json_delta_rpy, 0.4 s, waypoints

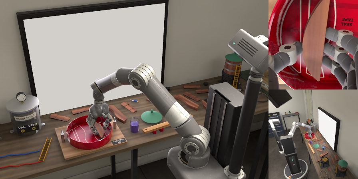R 380 -527 54, 4 0 -100, 100 4 4, 35, tips 0 -31 175, 30 28 178, 0 28 178, -30 28 178. Base. Camera 755 953 1226, -32 -80 -51, -93 37 1

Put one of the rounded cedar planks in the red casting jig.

{"arm": {"position": {"x": 0.1, "y": -0.1, "z": -0.2}, "grip": 0.24, "thumb": {"thumb_x": 0.0, "thumb_y": -1.8, "thumb_z": 0.2}, "index": {"index_x": 0.0, "index_y": 1.5, "index_z": -0.1}, "middle": {"middle_x": 0.0, "middle_y": 1.5, "middle_z": -0.1}, "ring": {"ring_x": 0.0, "ring_y": 1.5, "ring_z": -0.1}}}
